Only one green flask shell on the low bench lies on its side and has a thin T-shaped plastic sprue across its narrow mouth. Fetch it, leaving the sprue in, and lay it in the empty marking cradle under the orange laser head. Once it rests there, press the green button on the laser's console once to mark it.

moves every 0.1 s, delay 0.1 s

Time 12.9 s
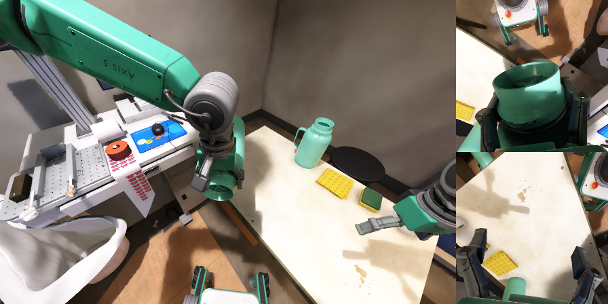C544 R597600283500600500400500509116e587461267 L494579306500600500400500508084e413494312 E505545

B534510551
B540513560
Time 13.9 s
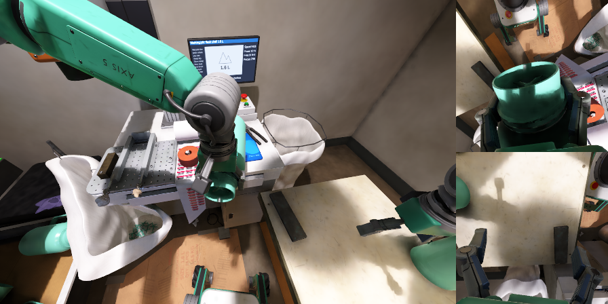C545 R598600281500600499400500509116e591461261 L495580304500600500400501508084e418493309 E505545

B541513564
B536511555
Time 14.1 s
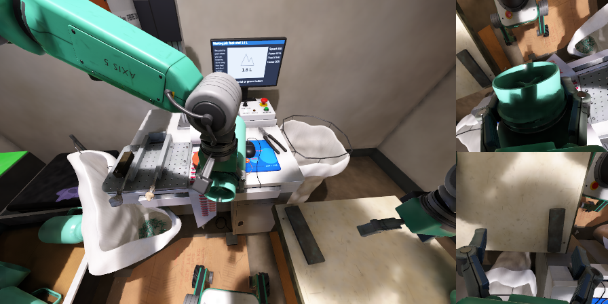C545 R598600281500600499400500509116e591461262 L495580304500600500400500508084e418493309 E505545

B529509545
B521508533
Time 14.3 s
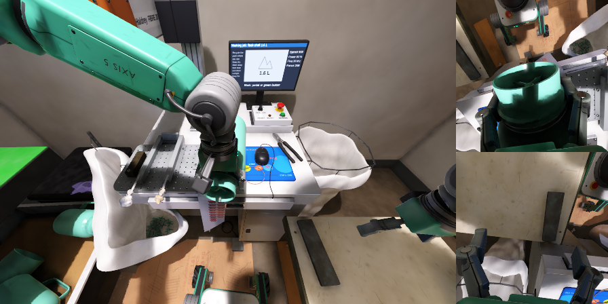C545 R598600281500600500400500509116e589461264 L495579305500600500400500509084e416493311 E505545

L496501501501500500500 B514505521
B506502509
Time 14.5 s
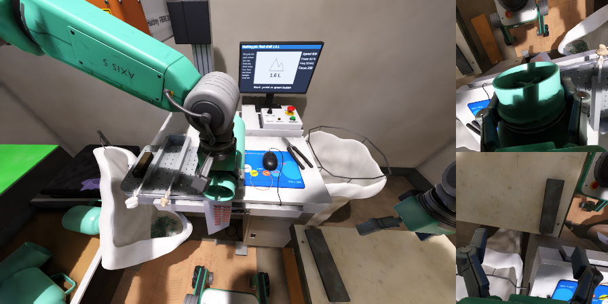C545 R597600282500600499400500509116e587461266 L494579305500600500400500508084e414493311 E505545

L499500498
hold
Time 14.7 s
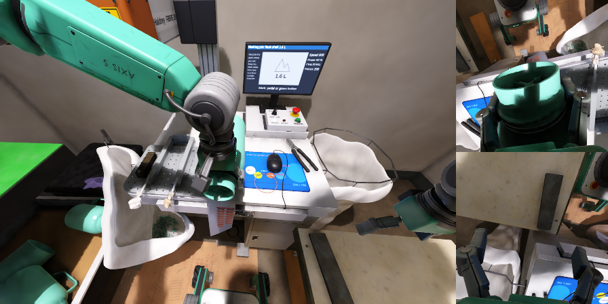C545 R598599282500600499400500509116e588461268 L495580305501600500400501508084e414493311 E505545

hold
hold
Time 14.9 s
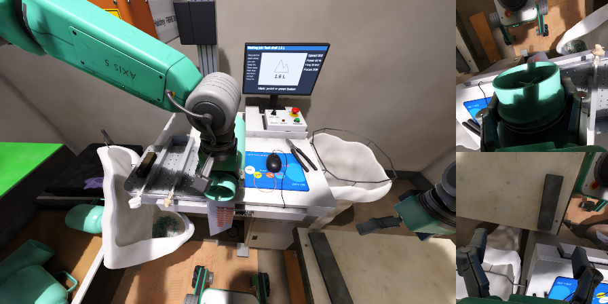C544 R598600282500600500400500509116e588461269 L495579306500600501400500509084e414493312 E505545

hold
hold
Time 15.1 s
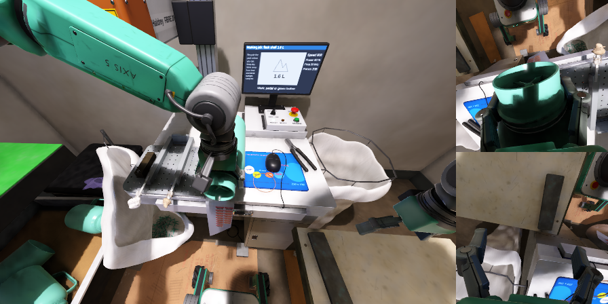C545 R597600282500600500400500509116e587461268 L495580306500600500400500509084e414493312 E505545

hold
hold
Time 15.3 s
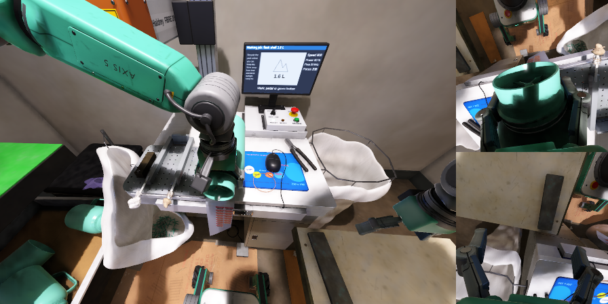C545 R597600282500600500400500509116e587461268 L494580306500600501400500509084e413493312 E505545

hold
R499500499 L487502502501500502500
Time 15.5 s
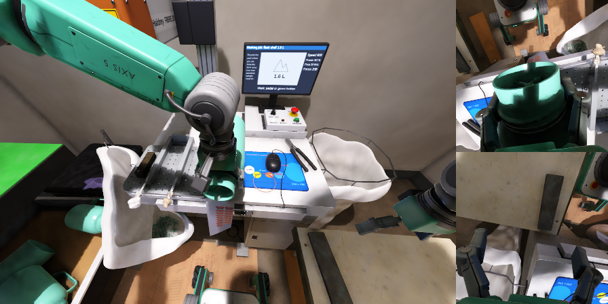C545 R597600282500600500400500509116e587461268 L494580306500600500400500509084e413493312 E505545

L473503506501500504500
L458505510501500505500
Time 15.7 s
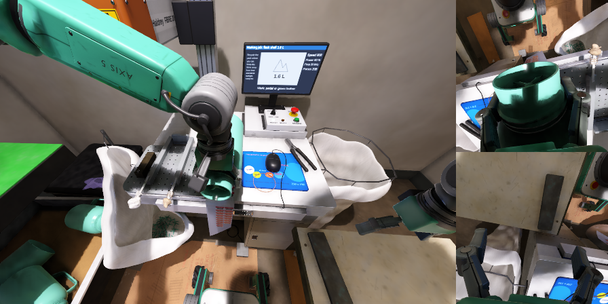C545 R597600282500600500400500509116e587461268 L491580306498600501400498509084e412493311 E505545

L450506512501500507500
L446507513501500508500
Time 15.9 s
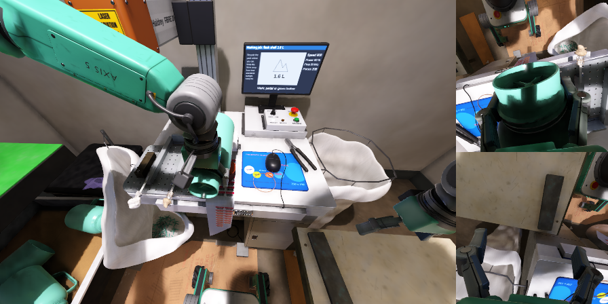C545 R597600282500600500400500509116e587461268 L482581309495600501401495509084e406493310 E505545

L446507513501500509500
L446506514501500509500
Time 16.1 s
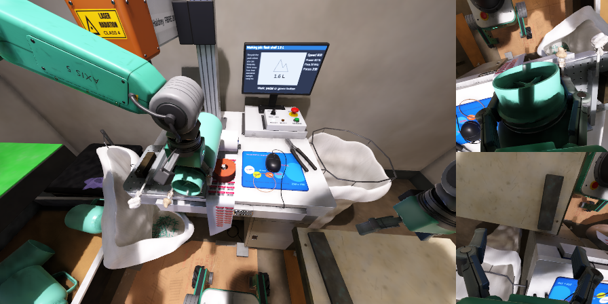C545 R597600282500600500400500509116e587461268 L471582312489599501401489509084e399494309 E505545

L446507515501500509500
L446509516501499509500
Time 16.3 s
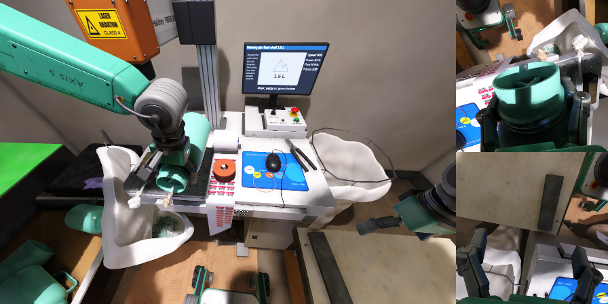C545 R597600282500600500400500509116e587461268 L460584314483599501402483509084e392495306 E505545

L448512518502499510500
L455518522502500508500
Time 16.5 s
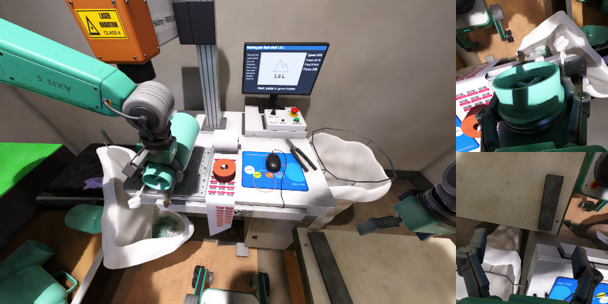C545 R598600282500600500400500509116e588461268 L449586318477597501403477508084e386496304 E505545

L465525526501500505500
L480529526
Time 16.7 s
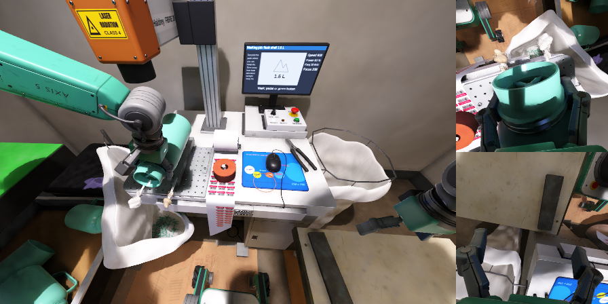C545 R598600282500600500400500509116e588461268 L441590323472596502404472508084e382498303 E505545

L493529522
L500523515
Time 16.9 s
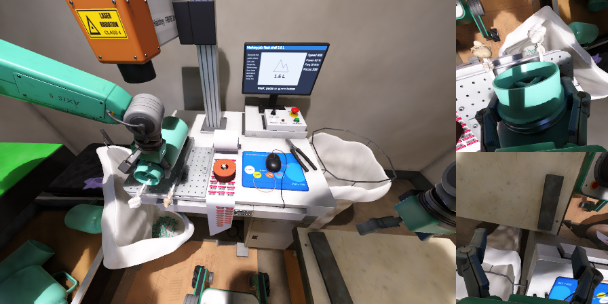C545 R598599282500600500400500509116e588461268 L438596328471596501405471508084e381501304 E505545

L501516509502501500500
L500513505
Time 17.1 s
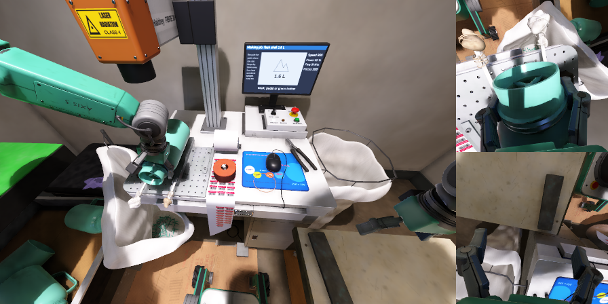C545 R598600282500600500400500509116e588461268 L438601330471596502405471508084e383504306 E505545

L500512502501500500500
L500508501
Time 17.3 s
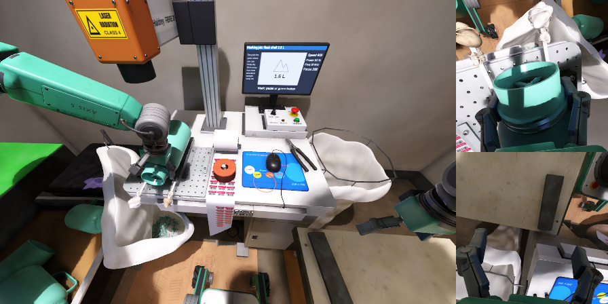C545 R598600282500600500400500509116e588461268 L438603332471596502405471508084e384505307 E505545

hold
L500502499
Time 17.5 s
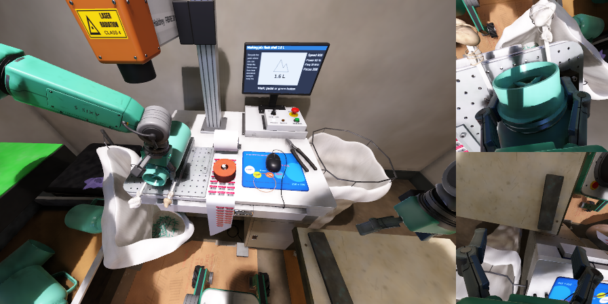C545 R598600282500600500400500509116e588461268 L438604332471596503405471507084e384506308 E505545

hold
L499500499500500500500
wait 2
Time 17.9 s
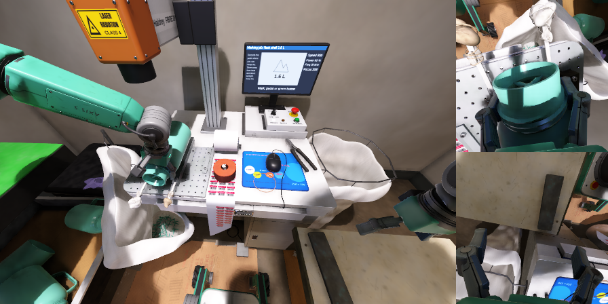C545 R598600282500600500400500509116e588461268 L438604332471596503405471507084e384506308 E505545

hold
R496498512501500500460 L500501500501500500532
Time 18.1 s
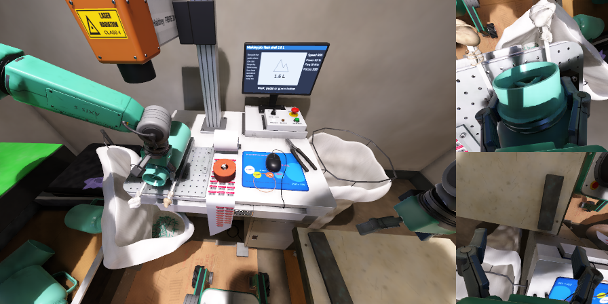C545 R598600282500600500400500509116e588461268 L438604332471596503405470507084e384506308 E505545

R494496526503500500460 L499500499500500500500
R492494540504500499460 L499494493
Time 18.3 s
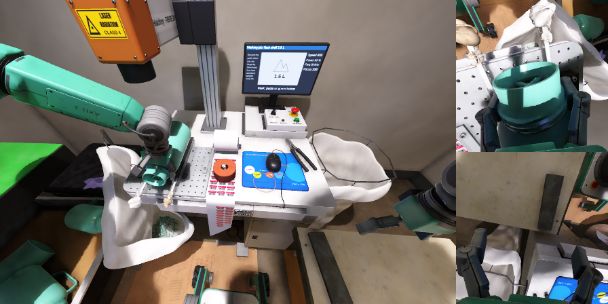C545 R597599284500600500400500509116e588461268 L438604332470595503405470507084e384506308 E505545

R491493547505500499500 L498486486500501499500
R490491552506500499460 L497477476
